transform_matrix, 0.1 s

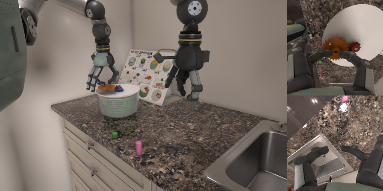R 564 41 200, -2 1 -100, -4 100 1, 30, tips 0 -25 129, 23 103 129, 0 22 131, -23 102 130. L 337 428 156, 1 1 -100, 87 50 1, 14, tips 0 19 129, 23 -77 145, 0 -13 131, -23 -78 144. Base. Camera 350 -475 386, 16 94 -31, 98 -18 -2
right matrix: -0.999 -0.039 -0.017 0.564 -0.040 0.999 0.007 0.041 0.017 0.008 -1.000 0.200; gripper: 0.030; thumb: 0.000 -0.025 0.129; index: 0.023 0.103 0.129; middle: 0.000 0.022 0.131; ring: -0.023 0.102 0.130
left matrix: -0.500 0.866 0.007 0.337 0.866 0.500 0.010 0.428 0.005 0.011 -1.000 0.156; gripper: 0.014; thumb: 0.000 0.019 0.129; index: 0.023 -0.077 0.145; middle: 0.000 -0.013 0.131; ring: -0.023 -0.078 0.144
base: 0.000 0.000 0.000

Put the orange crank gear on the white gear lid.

right matrix: -0.999 -0.039 -0.018 0.564 -0.039 0.999 0.007 0.041 0.017 0.008 -1.000 0.200; gripper: 0.031; middle: 0.000 0.023 0.131; ring: -0.023 0.103 0.129
left matrix: -0.500 0.866 0.008 0.337 0.866 0.500 0.011 0.429 0.005 0.012 -1.000 0.146; gripper: 0.000; thumb: 0.000 0.014 0.127; middle: 0.000 -0.004 0.126
